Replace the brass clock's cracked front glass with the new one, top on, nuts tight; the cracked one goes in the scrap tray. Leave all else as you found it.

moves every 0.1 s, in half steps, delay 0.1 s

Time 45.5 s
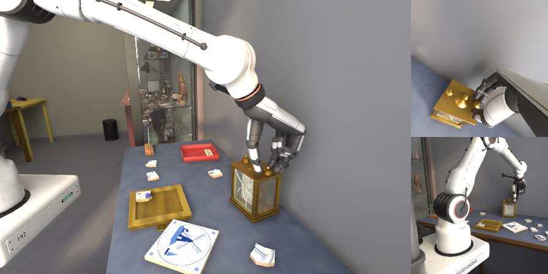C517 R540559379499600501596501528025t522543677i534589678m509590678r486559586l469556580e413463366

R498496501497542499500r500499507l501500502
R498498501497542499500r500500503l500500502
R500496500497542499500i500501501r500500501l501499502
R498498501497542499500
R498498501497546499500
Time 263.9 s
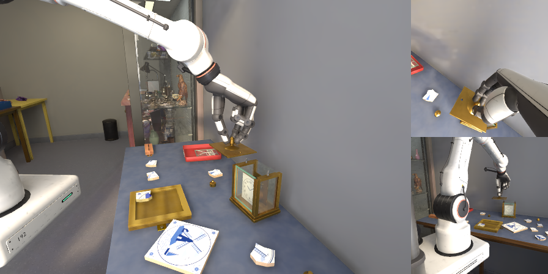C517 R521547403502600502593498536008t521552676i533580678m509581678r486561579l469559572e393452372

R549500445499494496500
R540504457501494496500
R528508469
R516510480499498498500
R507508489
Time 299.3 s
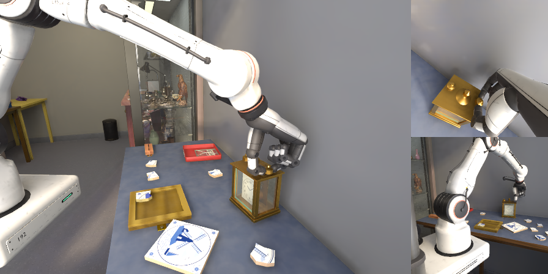C517 R541564378500600500593500537009t524545655i525587656m509563592r486560582l469559574e416465365

R497494499t500497500i500503500
R497488499i500502500m500499505r500499503l500499502
R497478499i500501500m500499508r500500505l500500504
R497470499500498500500m500500509r500499506l500499505
R497462499500494500500m500500508r499500505l500499505
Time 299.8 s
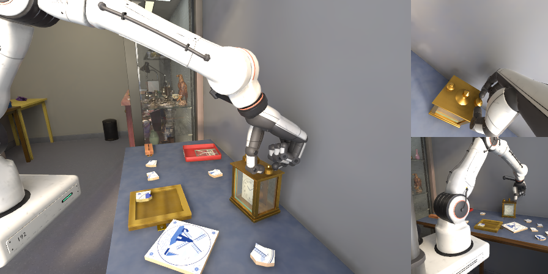C517 R541562378500600500593500537015t525541655i525591657m509562596r486559585l469558576e415464365

R497456499500488500500l500499503
R494456500500482500500m500500503r500500503l500500502
R491456499500476500500m500500502r500500503l501500502
R484464497502472499500l501500502
R480472496502470499500r500499502
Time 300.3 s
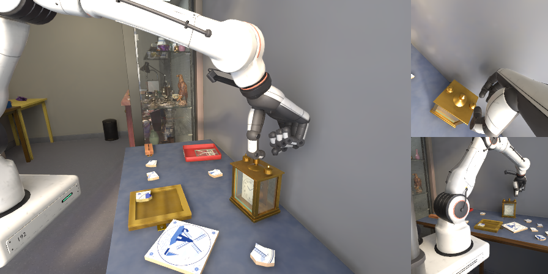C517 R540551378500600499587500549015t524541655i525592657m509562605r486559591l469557582e414463364

R478482497501474502500l501499501
R480488498501480502500r500499501
R482494498503486501500r500499501l501499501
R486496496503490501500l500499501
R490498497
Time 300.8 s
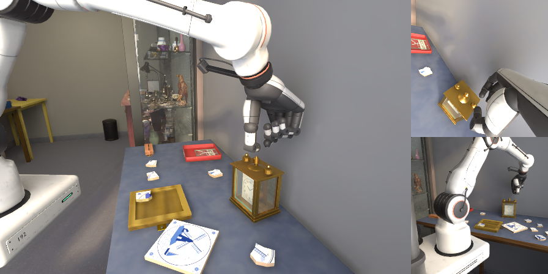C517 R535547377501600500574499568015t524541655i525592657m509562605r486557594l470556584e413463362

R496500499
hold
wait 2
Rt500497504i500503504m499500504
Rt500484516i499521518m498502525
Rt500468522i502541522m497529557
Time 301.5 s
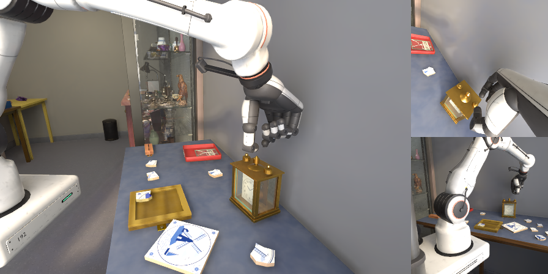C517 R535547377500600501573500569016t524540656i525593657m509562606r486557594l469555584e413463362

Rt500457517i504545514m498573565
Rt499461505i505532502m500574543
Rt497477499i507512500m502552514
Rt497488497i506507499m503526501
hold
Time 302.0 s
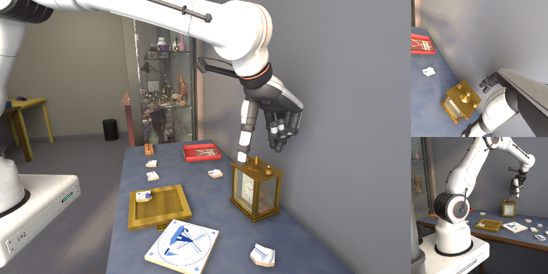C517 R535547377500600501573500569131t523489677i530646678m507636678r486557594l469555584e413463362

Rt499504501i501500500m501496500
R500498500500496500500t500511501i500493500m500489500
R503498501500492500500t500516501i500489500m500489500
R509498501500486500500t500512500i500491499m500490500
R513498502500480500500t500510500i500491500m500489500
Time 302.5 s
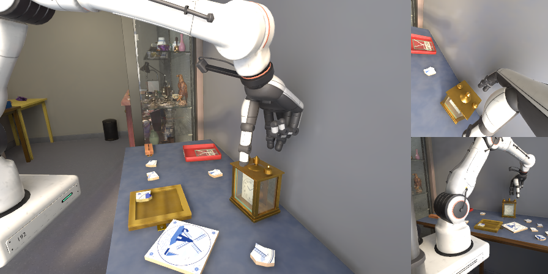C517 R535547377500600500571500571121t521496677i533638679m509637678r486557594l469555584e415464362

R518500502500472500500t500512500i500489500m500488500
R518502504500468500500t500513500i500488500m500488500
R514504504500470500500t500511500i500490500m500488500
R510506503500474500500t500510500i500489500m500488500
R504506501502482499500t500509500i500489500m500488500
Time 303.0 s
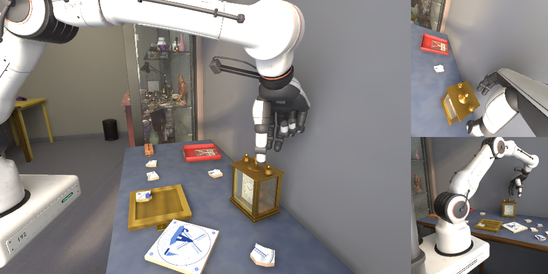C517 R540548379500600499548500588083t521515677i533621678m509617678r486557594l469555584e427476360

R502506499502490499500t500509500i500489500m500488500
Rt500509500i500488500m500487500
R498500501500498500500t500509500i500488500m500487500
Rt500509500i500487500m500488500
R497498499t500510500i500488500m500494500
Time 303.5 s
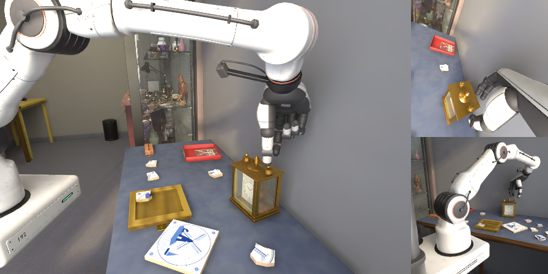C517 R541549379500600500542500591053t521528677i533603678m509599678r486557594l469555584e429478360

Rt500510500i500494500m500496500
Rt500501499m500498499
Rt500504499i500497499m500496499r500500497l501501498
Rt500503500i500498500m500499500r501500500l501500500
Rt500503500i500498500m500499500r500500499
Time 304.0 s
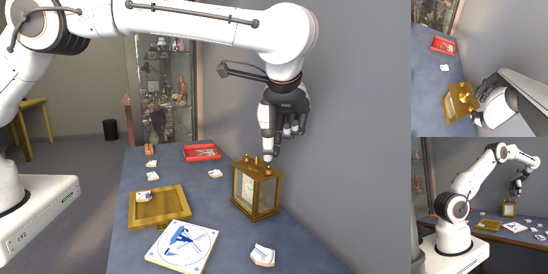C517 R541549379500600500541500591032t521538676i533592678m509590677r486557592l470556583e430478360

Rt500505499i500497499m500499499r500501497l500501498
R498504501t500501500i500501500m500501500r499500501l500500501
R497510499i500501500
R497522499
R499532498r500500501
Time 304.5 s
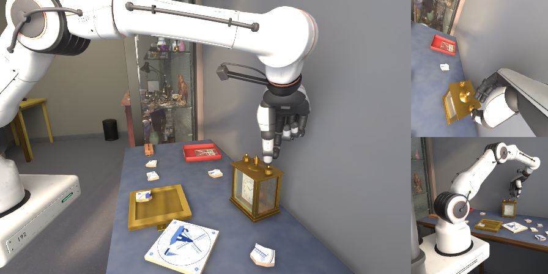C517 R541552379500600500541500591029t521541676i533591678m509591678r486557594l470555585e430479359

R499534498
R497528499
R497516499500502500500
R498508501
hold
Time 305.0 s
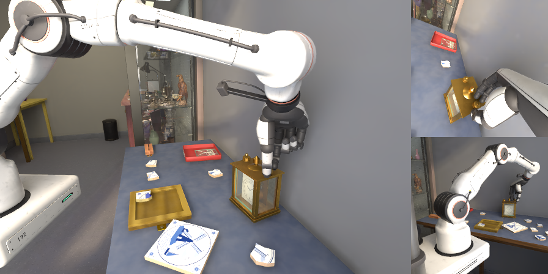C517 R541559378500600500542500591029t521541676i533591678m509591678r486557594l470555585e431480359

hold
hold
Rt500504500i500496500m500496500
R497498499m500495500
R497498499500502500500t500504500i500495500
Rt500504500i500495500m500495500
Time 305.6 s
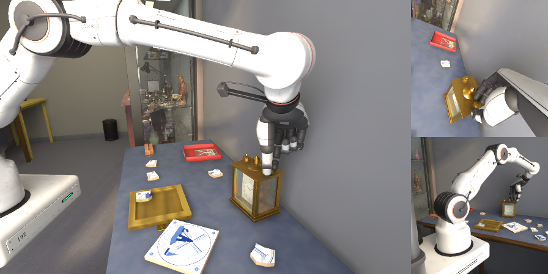C517 R541559379500600500542500591022t522545676i533588678m509587678r486557594l470555585e431480359

Ri500495500m500495500
R497498499500504500500t500504500i500495500m500495500
R497498499500514500500t500501500i500499500m500500499
R496498499500524500500t500505499i500498499m500499499r500500498l501500498
R496498499499538498500t501508497i499497498m500497498r500500496l501501496
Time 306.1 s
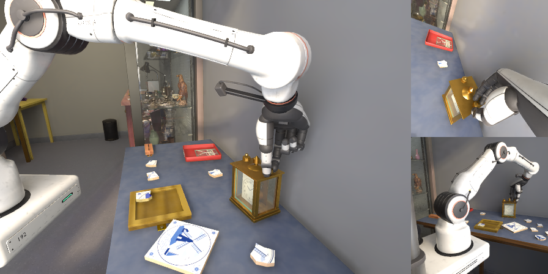C517 R541559379499600500552500586016t521547677i534584678m509584678r486557594l470555584e428476360

R498498501499552498500t501509497i499496498m500495498r500500496
R496498501499558498500t502509497i499495498m500494498r500500496l501501496
R496498501499562498500i499495499r500500496l501501496
R496496501499558498500r500501496
R496498501497552499500r500501496l500501497
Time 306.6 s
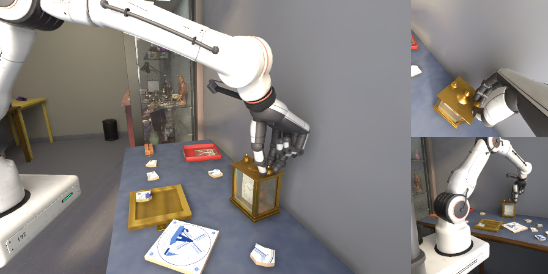C517 R541559379500600501588500548014t521548676i534584678m509584678r486557587l470557578e416465364

R498498501497550499500r500501496l500501497
R496498501497546499500
R496498501498544501500r500501496l500501497
R496498501498542501500
R496498501497542499500
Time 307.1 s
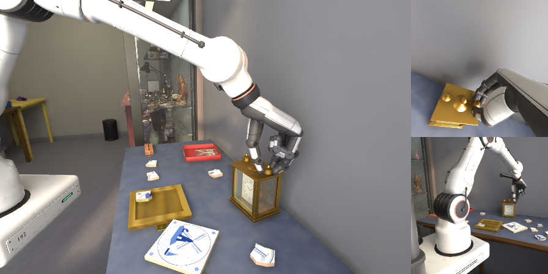C517 R541559379499600501600500509014t522548676i534584678m509583678r486558582l469558574e411461368

R496498501496542499500r499502498l500501499
R496498501496542501500
R498498501498544501500
R498498501498544501500
R498498501497536499500
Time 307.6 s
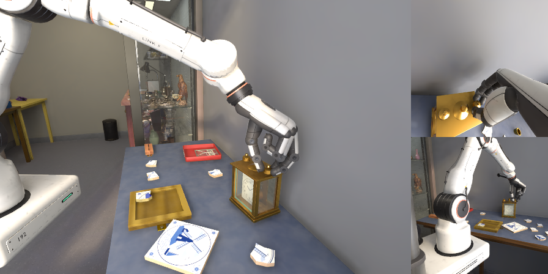C517 R541559379500600501595500469014t522548676i534584678m509583678r486560580l469560573e410461373

R498498501497526499500
R498496501498512501500
hold
hold
Rt501505499i499497499m500497499
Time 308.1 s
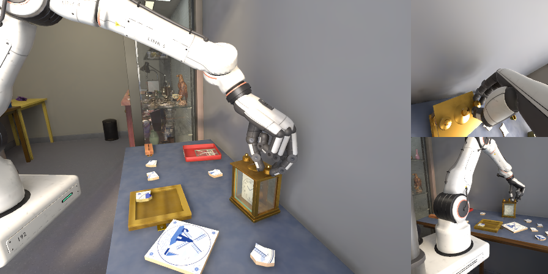C517 R541559379500600500589500455014t522548676i534584678m509583678r486560580l469560573e411462375

R498496501500496500500t500501500i500499500m500499500
R498496501500486500500t500499500i500501500m500501500
R497496499500474500500t500499500i500502500m500502500
R497498499500462500500t500498500i500502500
R497498499500454500500t500497500i500503500m500503500
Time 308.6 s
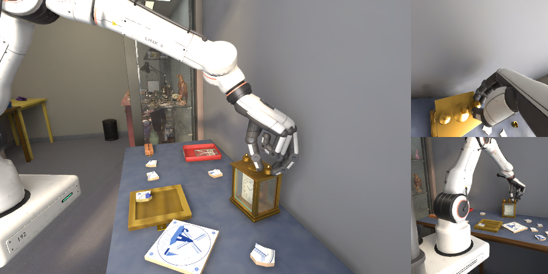C517 R541559379500600500595500468018t521547676i534586678m509586678r486560580l469560573e411461374

R497498499502454499500
R499496498502456499500t501500500m500503500
R499498496502458499500t500501500m500501500
R499498496503458501500t501500500i500502500m500502500r500500504l501497504
R497498497504458501500t500499500r500498505l500498504
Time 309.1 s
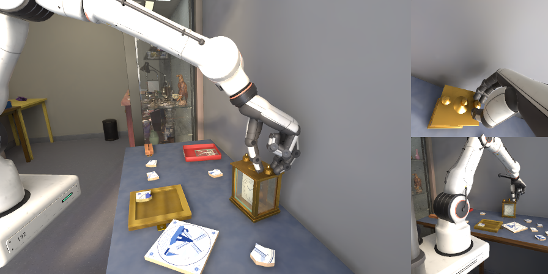C517 R541559379500600499600500510023t522545676i534588678m509589678r486560580l469560573e410461370

R499498496504456499500r500500508l501497507
R497498497504452499500r500499506l501499504
R497498499503448501500r500500505l501500502
R499498498503442501500l501500502
R499500498503440501500t500499501r500500503l500500502
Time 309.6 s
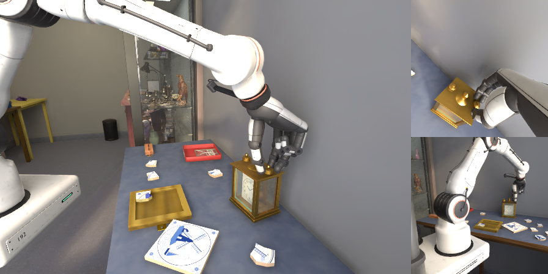C517 R541559379500600499585501553025t522544676i534590678m509590678r486558589l469557580e415465365

R497498497503440501500r500500503l500500502
R497498499503444503500t500499500l500500502
R497500497503454503500r500499502l501500502
R497502497503464501500
R496500499503478501500r500499501l501499502
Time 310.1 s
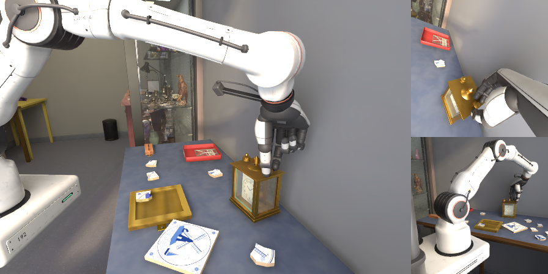C517 R541559378501600499549500587026t521543676i534590678m509590678r486558593l469556583e427476360

R496500499501490504500
R497500499501498502500
hold
hold
Rt500504500i500494499m500494499
R497498499500502500500
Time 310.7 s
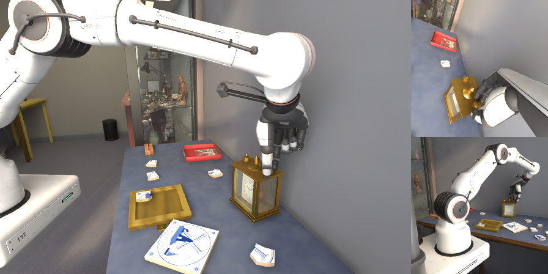C517 R541559379500600500542500591026t521543676i534590678m509590678r486557594l470555585e430480359

Rt500504500i500494500m500494500
Rt500504500i500496500m500495500
R497498499500502500500t500499500i500501500m500499500
R497498499500504500500t500503499i499499499m499499499l500500499
R497498499500514500500t500507498i499498499m499498498r500500496l500501497
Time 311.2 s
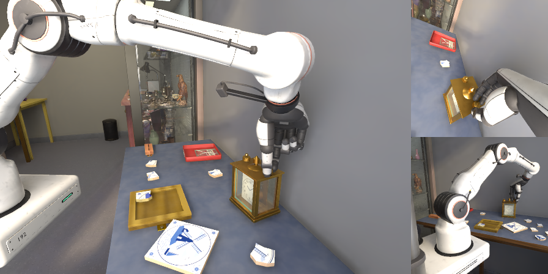C517 R541559379500600500544500590017t521546677i534585678m509584678r486557594l470555585e430479359

R498498501500526500500l501501496
R496496501500538500500t501504499r500500496l501501496
R496498501500550500500t501505498r500500496l501501496
R496498501499558498500t501506498i500497499m500497499r500500496
R496496501497562499500t501507498r500501496l501501497
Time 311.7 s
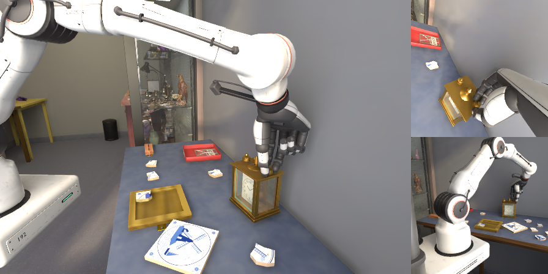C517 R541559379499600501571500570015t521547676i533584678m508584677r486557588l470557579e421469362

R496496501497560499500t502508498i499497499m500496499r500501496l500501497
R496498501497554499500r500501496l500501497
R496498501497548499500r500501496l500501497
R496498501497544499500i500496499r499501497l500501497
R496498501497542499500r499501497
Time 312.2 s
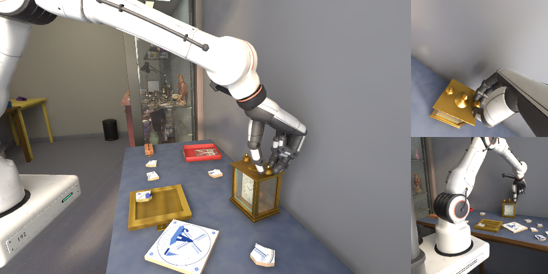C517 R541559379499600501595501530015t521548676i533584678m509584678r486558583l470558575e413463366

R498498501497540499500
R498498501497542499500i499496499m500495498r500502499
R496498501498542501500
R496498501498542501500
R498498501496544501500
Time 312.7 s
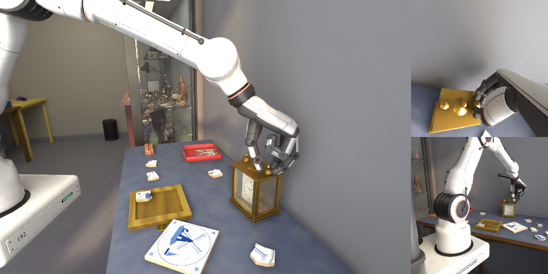C517 R541559379500600502599500487015t521548676i534584678m509584678r486560580l469559573e410461372

R498498501496544499500
R498498501497538499500
R497496499498526501500
R497496499498512501500
R498498501498504501500
